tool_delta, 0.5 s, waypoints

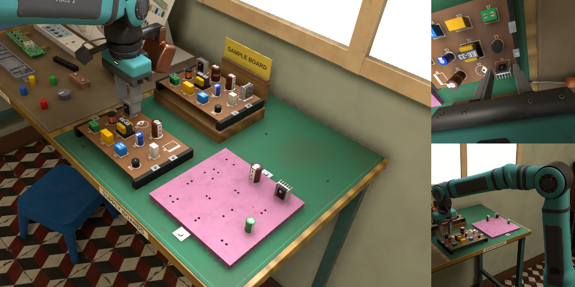R -153 519 757, 0 100 0, -71 0 71, 38. Camera 561, 4 63 77, 100 -7 0

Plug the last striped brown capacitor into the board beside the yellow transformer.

R488443460500500467497
